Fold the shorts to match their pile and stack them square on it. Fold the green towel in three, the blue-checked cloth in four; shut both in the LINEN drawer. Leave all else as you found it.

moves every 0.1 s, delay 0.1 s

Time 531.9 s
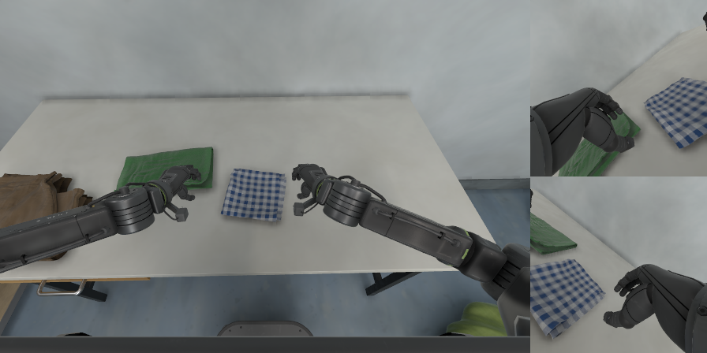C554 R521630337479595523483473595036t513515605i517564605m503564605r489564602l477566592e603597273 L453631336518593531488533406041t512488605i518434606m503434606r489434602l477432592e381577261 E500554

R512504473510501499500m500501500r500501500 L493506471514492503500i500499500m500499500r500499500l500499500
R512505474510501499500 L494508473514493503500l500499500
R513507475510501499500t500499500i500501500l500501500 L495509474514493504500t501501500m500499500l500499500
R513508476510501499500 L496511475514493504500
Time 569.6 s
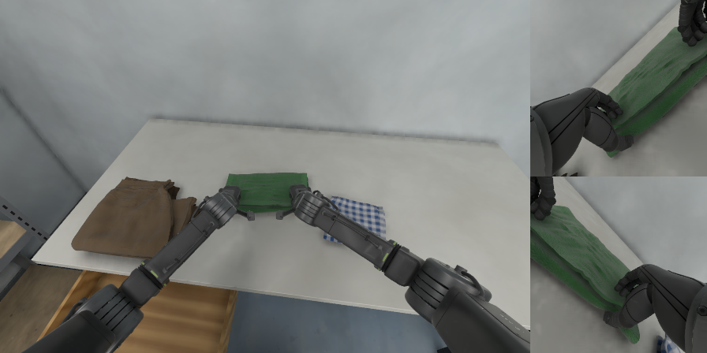C545 R522656375498597524491476597037t513515605i517565606m503564605r490563602l477565592e576605286 L475656373501597524496524403032t513481604i517437605m504435605r490437603l477436592e432614276 E500546

R500499501507500501500t503529490i500484496m500491497 L500499501507500500500t502482493i500513497m500510498r500507500l500507500
R500499501507500500500t503524492i500486497m500491498r500496500l500496500 L500499501507500499500t501492497r500507500l500507500
R500499501507500500500i500490497m500492498r500495500l500495500 L500499501507500499500t500496499i499507499m500504500r500506500l500506500
Rt500507499i500492499m500496500r500495500l500495500 L500500500505500500500t500499501i499505500m500502501r500505500l500505500
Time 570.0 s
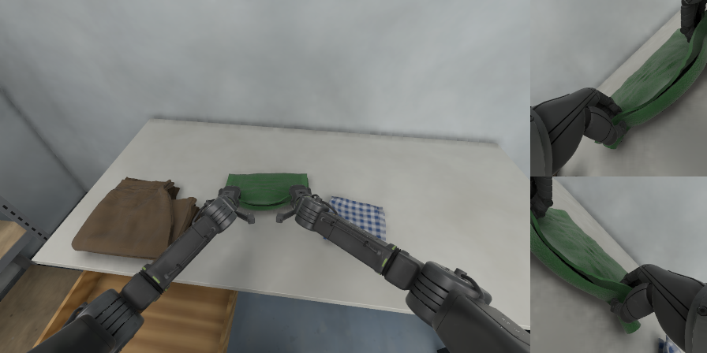C545 R522656376497595531492468595006t514536599i518554604m503556603r490558602l477560592e576606285 L475656374501595531496531405004t514463600i518447604m504445603r490444603l477443592e433615274 E500546

Rt500502500i500494499r500495500l500495500 Lt499502502i500504500r500504500l500504500
Rt499499501i500495499m500497500r500496500l500496500 Lt499503502i500503500r500503499l500503500
Rt499497501i500496499r500496500l500497500 Lt499503501r500503499l500503500
Rt499496502i500497500m500499500l500498500 Lt500503501r500503500l500503500
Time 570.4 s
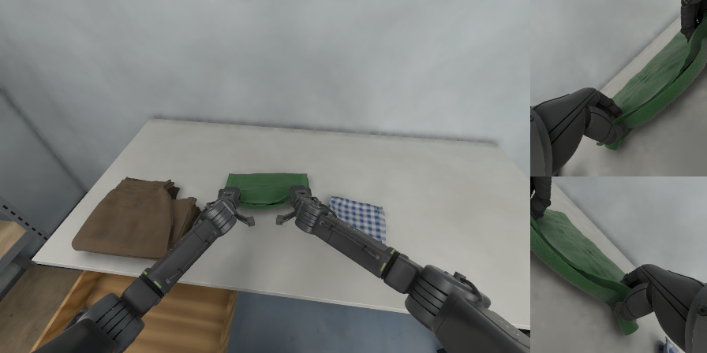C545 R522656376497594535492465593006t514535601i518554605m503554604r490552602l477553592e576607284 L475656374501594535496535407006t513466602i518448605m504447604r490450602l477448592e433616273 E500546

Rt499495502i500499500 Lt500503501i500501500m500501501
Rt499496502m500500501l500499500 Lt500503501m500500501
Rt499497501
Rt500498501r500499500l500499500
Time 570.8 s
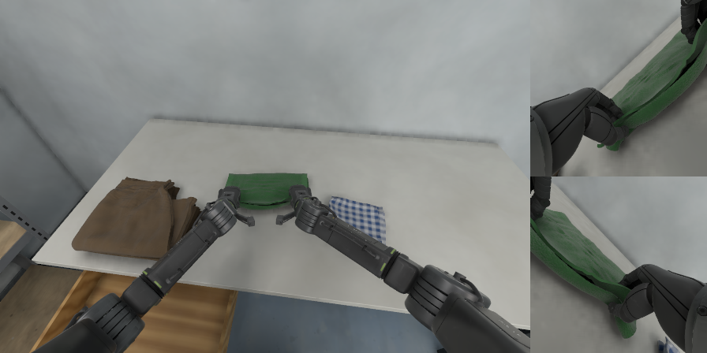C545 R522656376497594535492465593011t513530603i518553605m503553604r490550602l477551592e576607284 L475656374501594535496535407009t513470603i517449605m504448605r490452602l477451592e433616273 E500546

Rl500499500 Lr500501500l500501500
Rt500499500r500499500 Lt500501501
Rl500499500
Ri500500501
Lm500501500
Lr500501500l500501500
hold
Rt500507499i500497499m500498500r500499500 Lt501492498i500504499m500503499
Rt501517494i499491497m500495498 Lt502482493i500510497m500505498
